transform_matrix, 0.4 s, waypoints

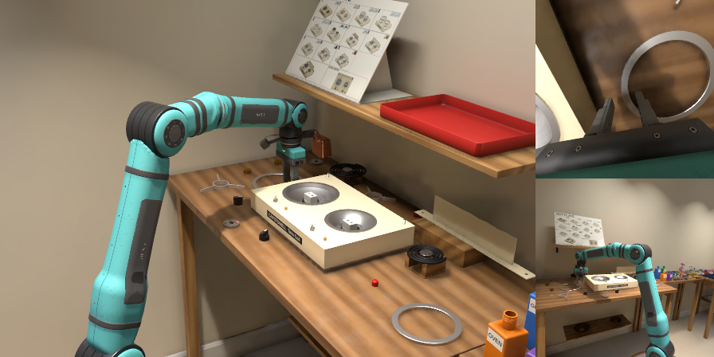R 814 76 43, 0 0 -100, 33 95 1, 38. Base. Camera -606 -1194 826, 67 64 -38, 69 -72 -1
matrix: -0.945 0.326 0.005 0.814 0.326 0.945 0.004 0.076 -0.004 0.005 -1.000 0.043; gripper: 0.038
base: 0.000 0.000 0.000

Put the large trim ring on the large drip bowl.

matrix: -0.946 0.324 0.001 0.816 0.324 0.946 0.002 0.077 0.000 0.002 -1.000 0.015
